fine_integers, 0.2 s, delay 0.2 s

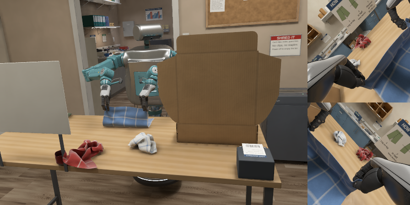R 650 -100 115, 7 0 -100, 98 17 7, 0, tips 15 40 124, 22 52 125, 4 52 124. L 647 132 114, 7 0 -100, -99 14 -7, 0, tips 14 -38 126, 21 -47 124, 4 -47 126. Base. Camera 1977 568 536, -93 -27 -27, -26 96 -7
65000,-9956,11512,19894,23594,671,0,1457,3977,12358,2212,5198,12530,396,5178,12417,64730,13237,11438,-20226,23324,-785,0,1401,-3831,12553,2098,-4664,12428,430,-4716,12587,0,0,0

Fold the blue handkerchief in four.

61780,-9906,10515,19243,22796,2021,0,1621,4819,12078,2091,4466,12241,402,5125,12399,61467,13170,10480,-19548,22542,-1934,0,1575,-5409,11989,1972,-4104,12157,464,-4288,12372,-3,2,0
